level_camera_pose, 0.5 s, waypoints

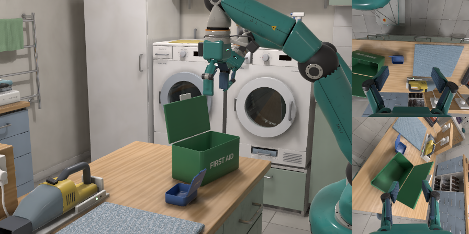R 155 254 1595, -51 68 -53, -83 -56 7, 56. L 104 205 1132, 0 100 0, -45 0 -89, 96. Camera 1455, 0 23 97, 100 0 0
R539564649449568447417444507056 L526551533500600500455500411096

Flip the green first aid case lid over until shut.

R523571653424545452435446553056
